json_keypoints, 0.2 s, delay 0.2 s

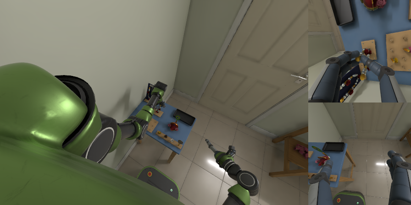R 465 -189 275, 76 11 -64, 14 -99 0, 126, tips 0 -75 146, 12 74 147, -12 74 147. L 590 298 154, 30 -10 -95, -90 28 -32, 1, tips 0 10 145, 12 -9 146, -12 -7 146. Base. Head 32 56. Camera 92 40 1024, 47 30 -83, 54 -84 0
{"right": {"points": [374.1, -201.8, 352.5, 454.5, -116.3, 275.3, 475.6, -260.9, 275.4], "thumb": [0.0, -74.9, 145.6], "index": [11.5, 73.7, 146.7], "middle": [-11.5, 73.7, 146.7]}, "left": {"points": [554.0, 309.9, 267.3, 581.1, 300.6, 150.3, 599.7, 294.7, 156.9], "thumb": [0.0, 9.9, 145.0], "index": [11.5, -8.5, 145.9], "middle": [-11.5, -7.2, 146.3]}, "base": [0.0, 0.0, 0.000], "head": [0.567, 0.972]}

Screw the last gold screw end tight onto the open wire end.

{"right": {"points": [374.3, -201.9, 352.3, 454.8, -116.4, 275.2, 475.8, -261.0, 275.3], "index": [11.5, 73.6, 146.8], "middle": [-11.5, 73.6, 146.8]}, "left": {"points": [584.5, 339.1, 267.4, 591.9, 311.8, 150.3, 596.8, 293.4, 156.7], "thumb": [0.0, 4.4, 143.1], "index": [11.5, -5.6, 144.6], "middle": [-11.5, -3.5, 144.9]}, "head": [0.566, 0.972]}
